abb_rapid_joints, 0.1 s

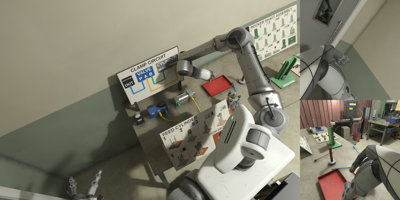R joints 101 53 -122 85 -82 103 24, 560 -396 1017, 19 -52 -83, -89 -45 7, 14, tips 16 30 122, 18 72 123, 7 47 80, -11 44 71. L joints -29 53 70 141 -119 69 -76, 390 495 1231, 89 -32 -32, -34 -94 1, 104, tips 9 10 133, 25 -112 135, 6 -113 135, -11 -113 131. Torso joints 754. Base. Camera 23 256 1990, 54 -20 -82, -57 -81 -17
T_ROB_R: MoveAbsJ [100.6,53.4,-121.8,84.9,-82.4,102.6,24.0], vmax, fine, tool0;
T_ROB_R: g_MoveTo 13.5;
T_ROB_R: Set_thumb [16.3,29.7,122.0];
T_ROB_R: Set_index [17.8,72.1,123.4];
T_ROB_R: Set_middle [6.6,46.7,80.1];
T_ROB_R: Set_ring [-10.7,43.9,70.9];
T_ROB_L: MoveAbsJ [-28.8,52.8,69.9,141.1,-119.3,69.1,-75.9], vmax, fine, tool0;
T_ROB_L: g_MoveTo 103.7;
T_ROB_L: Set_thumb [8.8,9.9,133.1];
T_ROB_L: Set_index [24.9,-112.5,134.8];
T_ROB_L: Set_middle [6.5,-112.6,135.3];
T_ROB_L: Set_ring [-11.4,-113.3,131.3];
Set_torso [754.4];
Set_base [0.0,0.0,0.0];

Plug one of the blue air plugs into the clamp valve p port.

T_ROB_R: MoveAbsJ [99.3,59.8,-122.9,85.4,-80.6,102.9,27.2], vmax, fine, tool0;
T_ROB_R: Set_thumb [16.5,30.2,122.0];
T_ROB_R: Set_index [17.5,71.1,123.4];
T_ROB_R: Set_middle [6.6,46.8,80.3];
T_ROB_R: Set_ring [-10.6,43.9,70.3];
T_ROB_L: MoveAbsJ [-28.8,52.9,69.9,141.1,-119.4,69.2,-75.9], vmax, fine, tool0;
T_ROB_L: Set_middle [6.5,-112.5,135.3];
Set_base [0.0,0.1,0.0];
